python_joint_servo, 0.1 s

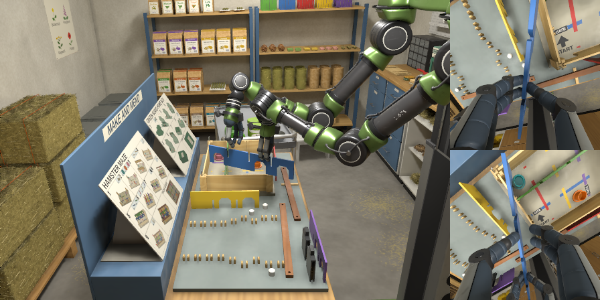R joints 7 31 89 31 -102 126, 650 -246 1129, -5 -9 -99, -52 -85 10, 16, tips 0 -17 146, 12 15 147, -12 15 147. L joints -36 34 78 34 -103 106, 531 -165 1096, 9 7 -99, -49 -87 -10, 0, tips 0 8 144, 12 -8 146, -12 -8 146. Torso joints 781. Base. Camera 672 1141 1710, 1 -91 -40, -100 0 -4
right.servo_j([0.118, 0.549, 1.545, 0.545, -1.778, 2.196])
right.gripper.move(0.016)
right.move_thumb(0.000, -0.017, 0.146)
right.move_index(0.012, 0.015, 0.147)
right.move_middle(-0.012, 0.015, 0.147)
left.servo_j([-0.635, 0.593, 1.365, 0.599, -1.790, 1.857])
left.gripper.move(0.000)
left.move_thumb(0.000, 0.008, 0.144)
left.move_index(0.012, -0.008, 0.146)
left.move_middle(-0.012, -0.008, 0.146)
torso.move(0.781)
base.move(0.000, 0.000, 0.000)

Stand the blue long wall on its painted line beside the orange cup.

right.servo_j([0.107, 0.566, 1.512, 0.552, -1.767, 2.187])
right.move_thumb(0.000, -0.018, 0.146)
right.move_index(0.012, 0.016, 0.147)
right.move_middle(-0.012, 0.016, 0.147)
left.servo_j([-0.636, 0.591, 1.369, 0.599, -1.789, 1.858])
left.move_thumb(0.000, -0.020, 0.127)
left.move_index(0.012, 0.022, 0.126)
left.move_middle(-0.012, 0.020, 0.129)
